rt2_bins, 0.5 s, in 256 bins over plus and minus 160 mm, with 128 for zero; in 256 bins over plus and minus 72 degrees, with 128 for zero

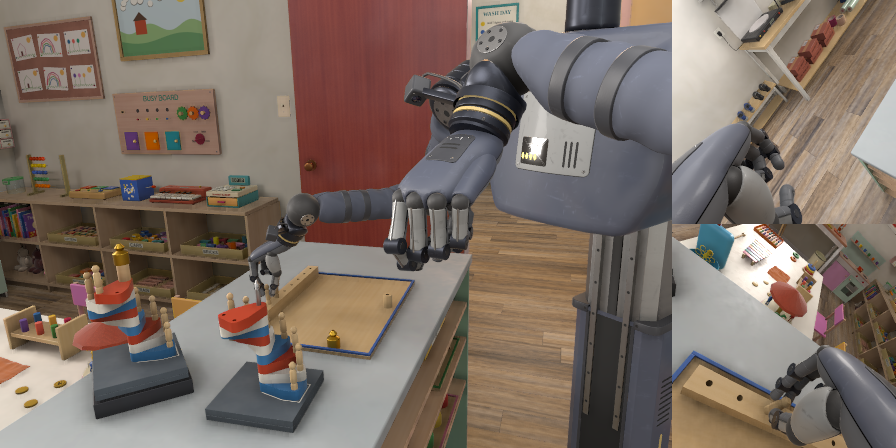R 336 -591 73, 0 0 -100, 54 -84 0, 8, tips 15 35 124, 23 57 126, 6 58 125, -10 40 66, -21 39 60. L 453 114 354, 0 0 -100, -98 -18 0, 9, tips 18 -30 106, 18 -64 107, 7 -44 74, -10 -40 66, -22 -39 59. Base. Camera 782 494 541, -49 -83 -26, -85 52 -5

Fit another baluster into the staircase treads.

0 128 128 135 128 128 128 255 129 136 125 128 124 127 128 125 126 128 128 127 128 128 126 128 128 128 128 128 128 230 128 128 128 128 128 128 128 128 128 128 128 128 128 128 128 128 128 128
